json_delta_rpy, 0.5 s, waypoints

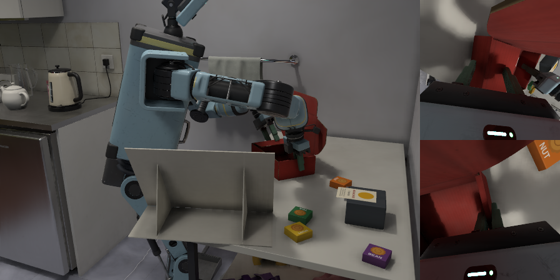R 519 -143 42, 21 3 -98, 21 -98 1, 9. L 476 76 78, 31 -48 -82, 17 -82 54, 60. Base. Camera -4 -1497 641, 12 94 -32, 99 -14 -3

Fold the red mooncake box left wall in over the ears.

{"right": {"position": {"x": -0.1, "y": 0.6, "z": -0.8}, "rotation": {"roll": -0.7, "pitch": 0.3, "yaw": 0.1}, "grip": 0.00}, "left": {"position": {"x": 1.7, "y": -4.7, "z": -13.6}, "rotation": {"roll": 21.3, "pitch": 4.4, "yaw": 1.0}, "grip": 0.49}, "base": {"forward": 0.1, "left": 0.0, "turn_left": 0.0}}
